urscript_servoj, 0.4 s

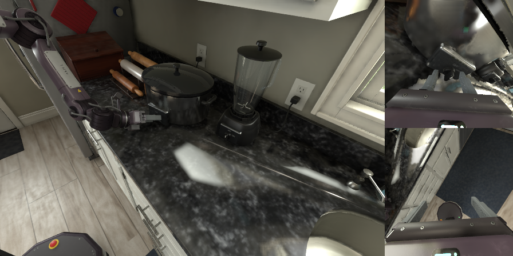R joints 55 126 0 139 -80 50 -33, 286 -306 469, 42 9 -90, -15 -97 -17, 110. L joints 40 70 -96 96 39 -60 -52, 501 496 50, 70 59 -41, 70 -44 56, 52. Torso joints 881. Camera 673 -79 516, -1 75 -66, 100 5 4
servoj([0.9610, 2.2008, -0.0054, 2.4239, -1.3945, 0.8657, -0.5712]) # right
rq_move(0) # right
servoj([0.7021, 1.2147, -1.6729, 1.6760, 0.6817, -1.0463, -0.8994]) # left
rq_move(134) # left
set_torso([0.881])

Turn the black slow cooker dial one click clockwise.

servoj([0.7003, 1.2164, -1.6696, 1.6742, 0.6753, -1.0419, -0.8928]) # left
rq_move(227) # left
